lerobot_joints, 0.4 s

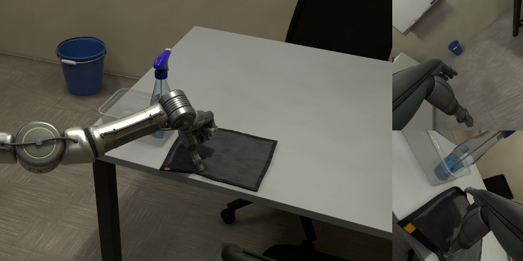R joints 43 70 29 74 -64 -71, 642 -903 768, 12 -33 -94, 96 29 3, 105, tips 18 -12 147, 32 171 115, 8 52 88, -12 48 78, -25 46 71. L joints 43 18 103 16 -107 15, 728 265 759, 0 0 -100, -100 0 0, 114, tips 18 13 147, 25 -124 148, 5 -124 149, -15 -125 145, -33 -123 122. Torso joints 487. Camera -574 -1288 1694, 79 26 -56, 33 -94 2
{"right_j1.pos": 43.1, "right_j2.pos": 69.6, "right_j3.pos": 29.0, "right_j4.pos": 74.3, "right_j5.pos": -63.9, "right_j6.pos": -71.3, "right_grip.pos": 92, "right_thumb_x.pos": 17.9, "right_thumb_y.pos": -11.5, "right_thumb_z.pos": 146.7, "right_index_x.pos": 31.7, "right_index_y.pos": 170.7, "right_index_z.pos": 115.3, "right_middle_x.pos": 7.7, "right_middle_y.pos": 51.8, "right_middle_z.pos": 88.4, "right_ring_x.pos": -11.5, "right_ring_y.pos": 47.9, "right_ring_z.pos": 78.3, "right_little_x.pos": -25.3, "right_little_y.pos": 46.5, "right_little_z.pos": 70.8, "left_j1.pos": 43.3, "left_j2.pos": 18.5, "left_j3.pos": 102.5, "left_j4.pos": 15.6, "left_j5.pos": -106.9, "left_j6.pos": 15.1, "left_grip.pos": 100, "left_thumb_x.pos": 17.9, "left_thumb_y.pos": 12.6, "left_thumb_z.pos": 147.0, "left_index_x.pos": 25.1, "left_index_y.pos": -124.1, "left_index_z.pos": 148.4, "left_middle_x.pos": 4.8, "left_middle_y.pos": -124.5, "left_middle_z.pos": 149.1, "left_ring_x.pos": -14.9, "left_ring_y.pos": -125.3, "left_ring_z.pos": 144.6, "left_little_x.pos": -33.4, "left_little_y.pos": -123.0, "left_little_z.pos": 122.4, "t1.pos": 486.7}

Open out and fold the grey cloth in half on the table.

{"right_j1.pos": 43.8, "right_j2.pos": 68.4, "right_j3.pos": 32.5, "right_j4.pos": 68.3, "right_j5.pos": -64.2, "right_j6.pos": -67.5, "right_grip.pos": 89, "right_thumb_x.pos": 19.4, "right_thumb_y.pos": -8.9, "right_thumb_z.pos": 147.4, "right_index_x.pos": 31.8, "right_index_y.pos": 170.8, "right_index_z.pos": 115.2, "right_middle_x.pos": 7.4, "right_middle_y.pos": 51.8, "right_middle_z.pos": 88.8, "right_ring_x.pos": -11.6, "right_ring_y.pos": 47.9, "right_ring_z.pos": 78.4, "right_little_x.pos": -25.0, "right_little_y.pos": 46.5, "right_little_z.pos": 70.9, "left_j1.pos": 43.3, "left_j2.pos": 18.5, "left_j3.pos": 102.5, "left_j4.pos": 15.7, "left_j5.pos": -106.9, "left_j6.pos": 15.1, "left_grip.pos": 100, "left_thumb_x.pos": 17.9, "left_thumb_y.pos": 12.6, "left_thumb_z.pos": 147.0, "left_index_x.pos": 25.1, "left_index_y.pos": -124.1, "left_index_z.pos": 148.4, "left_middle_x.pos": 4.8, "left_middle_y.pos": -124.5, "left_middle_z.pos": 149.1, "left_ring_x.pos": -14.9, "left_ring_y.pos": -125.3, "left_ring_z.pos": 144.6, "left_little_x.pos": -33.4, "left_little_y.pos": -123.0, "left_little_z.pos": 122.4, "t1.pos": 486.6}
